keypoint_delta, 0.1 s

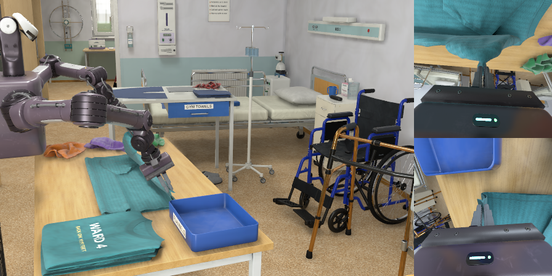R -137 615 1534, 40 91 15, -85 42 -32, 4. L -345 515 1987, 50 85 19, -35 0 94, 3. Base. Camera 1530, 0 27 96, 100 0 0

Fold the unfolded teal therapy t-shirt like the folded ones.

R484506493509493505517492508 L474510490496500504499501496 B500500500
